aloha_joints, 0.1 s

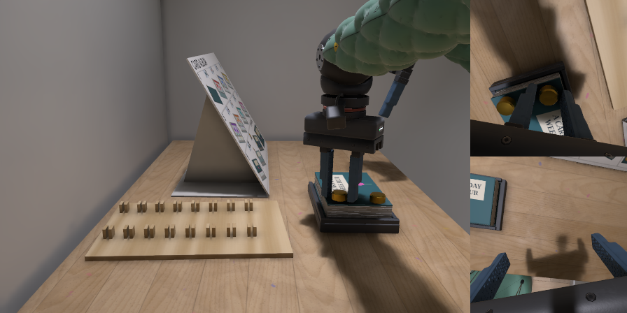R joints -13 10 -1 135 7 -101 166, 505 -281 963, 34 -3 -94, 34 -93 15, 110. L joints 59 28 -97 103 58 -77 -41, 609 -4 862, 0 0 -100, 86 -52 0, 32. Torso joints 914. Base. Camera 732 635 1092, 6 -96 -26, -100 -6 -1
[1.032, 0.492, -1.685, 1.803, 1.006, -1.344, -0.709, 0.29, -0.230, 0.181, -0.015, 2.356, 0.116, -1.766, 2.894, 1.00, 0.914, 0.000, 0.000, 0.000]

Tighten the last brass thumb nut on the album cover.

[0.960, 0.497, -1.597, 1.801, 0.968, -1.398, -0.266, 0.29, -0.230, 0.181, -0.015, 2.355, 0.116, -1.765, 2.894, 1.00, 0.914, 0.000, 0.000, 0.000]
